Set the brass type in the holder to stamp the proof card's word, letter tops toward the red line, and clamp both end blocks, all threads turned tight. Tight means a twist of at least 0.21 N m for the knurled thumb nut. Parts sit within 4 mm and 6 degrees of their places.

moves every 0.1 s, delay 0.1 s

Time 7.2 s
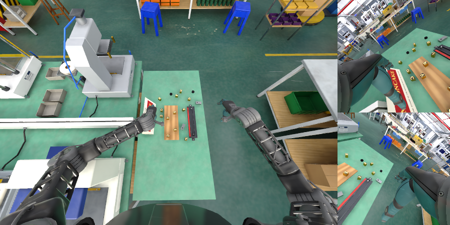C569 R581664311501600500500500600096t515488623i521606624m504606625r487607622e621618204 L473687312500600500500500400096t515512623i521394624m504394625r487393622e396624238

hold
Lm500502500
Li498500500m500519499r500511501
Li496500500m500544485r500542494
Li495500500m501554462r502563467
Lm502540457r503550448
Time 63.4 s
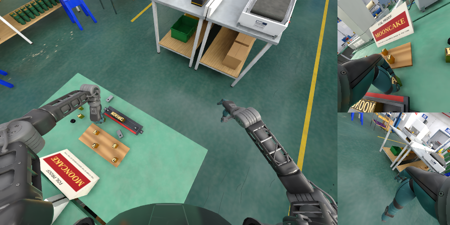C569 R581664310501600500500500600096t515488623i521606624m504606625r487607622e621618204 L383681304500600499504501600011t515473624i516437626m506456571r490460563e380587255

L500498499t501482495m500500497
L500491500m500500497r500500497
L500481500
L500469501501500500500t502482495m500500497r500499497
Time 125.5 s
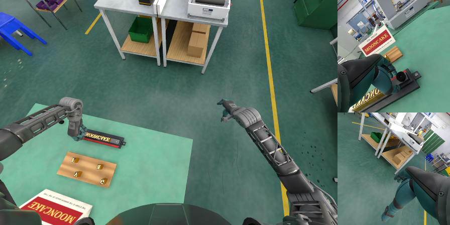C569 R581664310501600500500500600096t515488623i521606624m504606625r487607622e621618204 L361677280498600493521508597030t515476624i524431625m506431625r490460566e364580236

L480499514
L473499506i500507499
L477499494501501501500i499509499
L488499484i499503500m501506498
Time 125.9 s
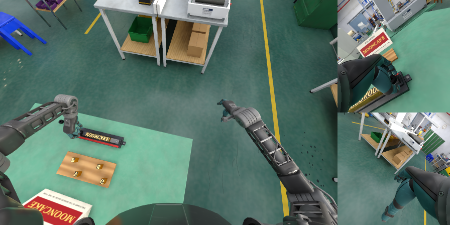C569 R581664310501600500500500600096t515488623i521606624m504606625r487607622e621618204 L352676283499600492521508598032t515476624i524430625m506426626r490460566e366581239

L507500479i500500501
L521501483i500499500
L527501497
L526502508t492493499m500499501
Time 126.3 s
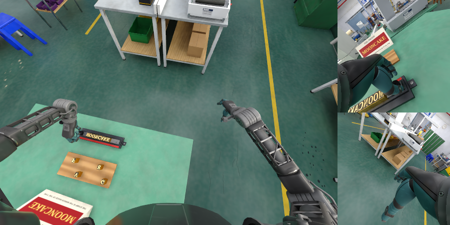C569 R581664311500600500500500600096t515488623i521606624m504606625r487607622e622618204 L355676277498600494521507597036t522483625i524431625m507431625r490460566e363579233

L511502516t493491499
L493500522t498498499
L479499515t500501500
L472499505
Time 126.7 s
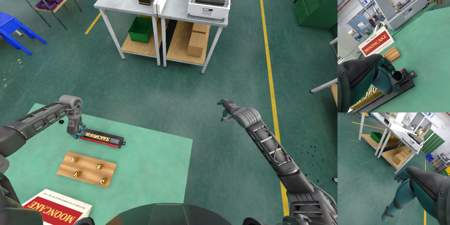C569 R581664310501600500500500600096t515488623i521606624m504606625r487607622e621618204 L358677283498600492521508597033t514475624i523423626m507430626r490460566e365581238

L477499494i500509499m500503499
L489499484t501500500i500503500m500506498
L507500479i501500500
L521500484i500499500m500501500
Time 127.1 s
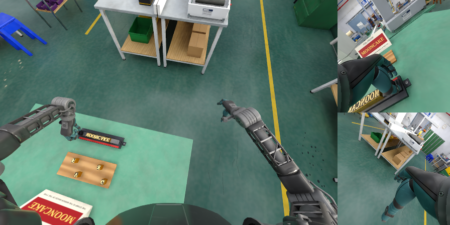C569 R581664311501600500500500600096t515488623i521606624m504606625r487607622e621618204 L351676279498600493521508597029t515476624i524432625m506431625r490460566e364581235

L527500498i500499500m500499500
L526502508t492493499m500499500
L511502515t493492499
L493500521t498498500
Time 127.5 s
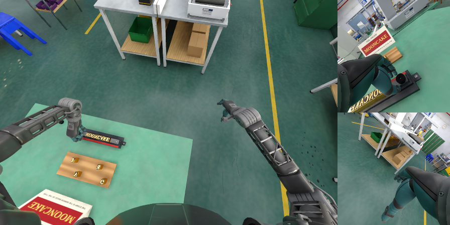C569 R581664310501600500500500600096t515488623i521606624m504606625r487607622e621618204 L360677279498600492522508597030t515476624i524431625m506431625r490460566e363580235

L478499515t501500500e507501514
L472499506
L478499494t501501500i500508499
L489499483i500502500m501507499
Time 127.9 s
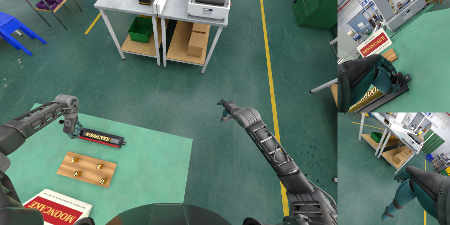C569 R581664310501600500500500600096t515488623i521606624m504606625r487607622e621618204 L352677283498600492521508597032t515475624i524430625m506426626r490460566e366581239

L507500479m500503500
L521501484i500499500
L527501498m500499500
L526502507t492493499
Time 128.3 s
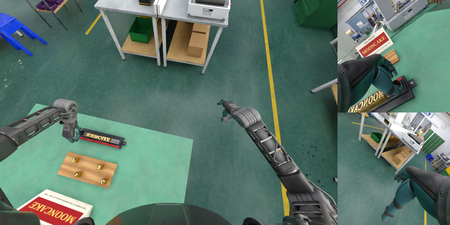C569 R581664311500600500500500600096t515488623i521606624m504606625r487607622e622618204 L356676277498600493521507597036t522483625i524431625m506431625r490460566e363579233

L511502515t493492499
L492500522t499498500
L479499516
L473499505
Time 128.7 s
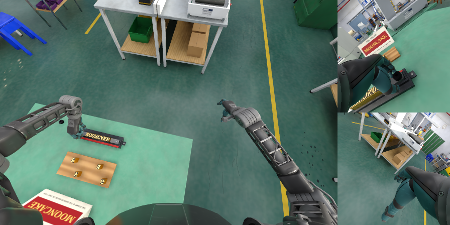C569 R581664310501600500500500600096t515488623i521606624m504606625r487607622e621618204 L358677283498600492521508597033t514475624i524423626m507430625r490460566e365581238

L478499493i499508499m500504499
L489499484i500503500
L507500480i500501500
L520501484i500499500
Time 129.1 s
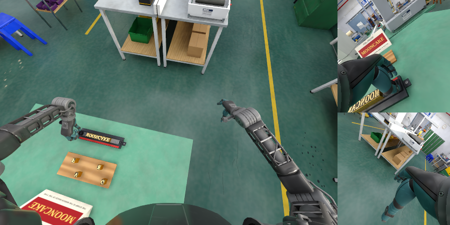C569 R581664311501600500500500600096t515488623i521606624m504606625r487607622e621618204 L351677279498600493521508597029t515476624i524432625m506431625r490460566e364581236

L526501497
L526502507t492494499
L512502515t493492498
L493500522t499498499
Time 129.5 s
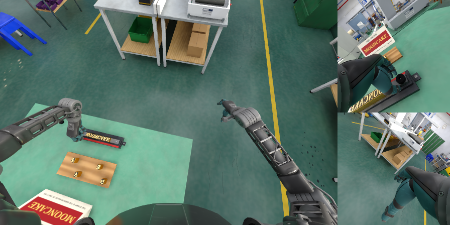C569 R581664310501600500500500600096t515488623i521606624m504606625r487607622e621618204 L360677279498600492522508597030t515476624i524431625m506431625r490460566e363580235

L478499516t501500500
L473499505i500506499
L478499493i500508499
L488499484
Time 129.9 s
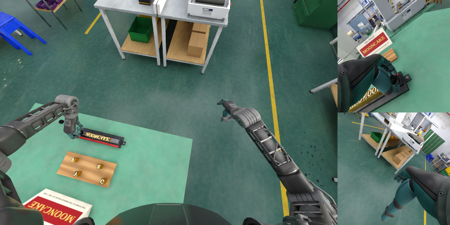C569 R581664310501600500500500600096t515488623i521606624m504606625r487607622e621618204 L352677283498600492521508597032t515475624i523430625m506427626r490460566e366582239

L507500480i500501500
L521500484i500499500
L527501497
L527502506t492494499
